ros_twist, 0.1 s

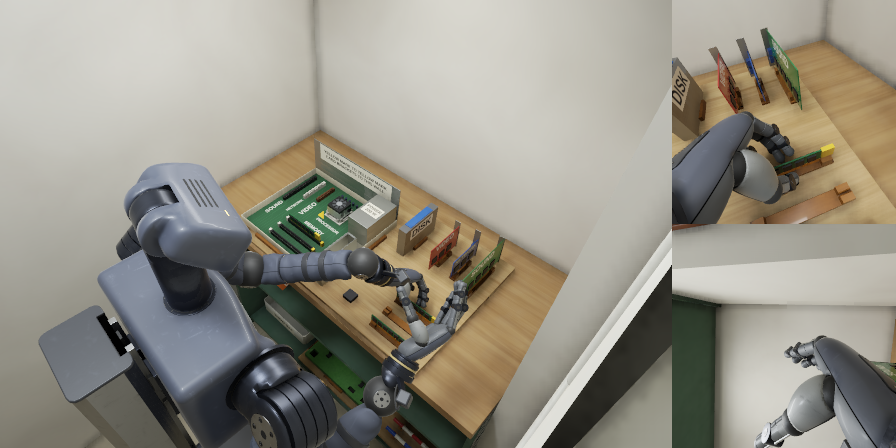R 422 -193 341, 44 58 68, 82 -56 -5, 96, tips 15 -12 123, 21 106 124, 4 106 125, -13 107 122, -28 104 102. L 545 -85 48, -1 -46 -89, -100 -6 4, 19, tips 15 -29 125, 23 -64 125, 6 -64 125, -10 -40 66, -22 -39 60. Base. Camera -61 -488 1088, 45 53 -72, 75 -66 -2

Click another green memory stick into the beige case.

right_twist: {linear: {x: 0.000, y: 0.000, z: 0.000}, angular: {x: 0.00, y: 0.00, z: 0.00}}
right_gripper: {position: 0.096}
right_thumb: {thumb_x: 0.000, thumb_y: 0.000, thumb_z: 0.000}
right_index: {index_x: 0.000, index_y: 0.000, index_z: 0.000}
right_middle: {middle_x: 0.000, middle_y: 0.000, middle_z: 0.000}
right_ring: {ring_x: 0.000, ring_y: 0.000, ring_z: 0.000}
right_little: {little_x: 0.000, little_y: 0.000, little_z: 0.000}
left_twist: {linear: {x: 0.000, y: 0.000, z: 0.000}, angular: {x: 0.00, y: 0.00, z: 0.00}}
left_gripper: {position: 0.009}
left_thumb: {thumb_x: 0.000, thumb_y: -0.010, thumb_z: 0.000}
left_index: {index_x: 0.000, index_y: 0.000, index_z: 0.000}
left_middle: {middle_x: 0.000, middle_y: 0.000, middle_z: 0.000}
left_ring: {ring_x: 0.000, ring_y: 0.000, ring_z: 0.000}
left_little: {little_x: 0.000, little_y: 0.000, little_z: 0.000}
cmd_vel: {linear: {x: 0.000, y: 0.000}, angular: {z: 0.00}}
